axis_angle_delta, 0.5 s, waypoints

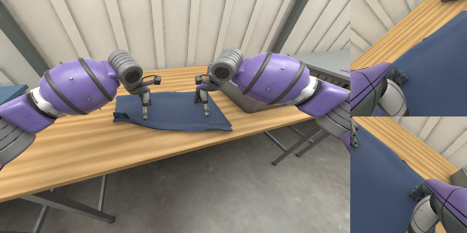R 599 -190 826, -14 -1 -99, 99 6 -14, 96, tips 15 -12 123, 21 106 124, 4 107 125, -13 107 122. L 617 48 826, -14 1 -99, -99 8 14, 96, tips 15 12 123, 21 -105 124, 4 -106 125, -13 -107 122. Base. Head -9 43. Camera 209 -12 1152, 72 -11 -68, -15 -99 0

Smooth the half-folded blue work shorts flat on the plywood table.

right position: 0.1 0.0 -0.2; rotation: 0.21 0.98 0.06 0.4; gripper: 9.5; thumb: 0.0 0.0 0.1; index: -0.1 0.0 0.0; middle: 0.0 0.2 0.0; ring: 0.0 0.0 0.0
left position: 0.0 0.5 0.9; rotation: 0.10 0.68 0.73 0.7; thumb: 0.0 0.0 0.1; index: 0.0 -0.1 0.0; middle: 0.0 -0.4 0.0; ring: 0.0 0.0 0.0
base: 0.0 0.0 0.0
head: -0.2 0.0
